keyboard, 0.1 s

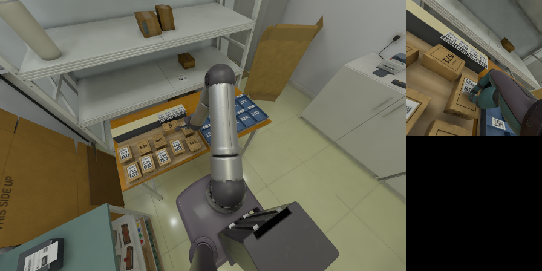R -110 787 601, -6 99 12, -36 -13 92, 0, tips 15 41 124, 16 52 126, 6 43 68, -10 41 61, -21 40 55. Base. Camera 1619, 0 83 56, 100 0 0

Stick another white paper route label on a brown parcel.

> a1 w2 k1 q3 l1 thumb -1 -2 1 index 0 3 1
